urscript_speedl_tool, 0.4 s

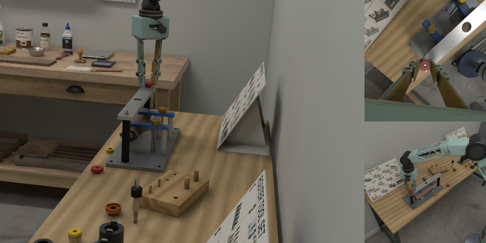R -100 498 2064, 0 100 0, -85 0 -52, 38. Camera 1558, 2 30 95, 100 -6 0

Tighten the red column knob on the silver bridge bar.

speedl(in_tool([0.000, 0.000, 0.000, -0.01, 0.00, 1.52]), a=5)
rq_move(212)
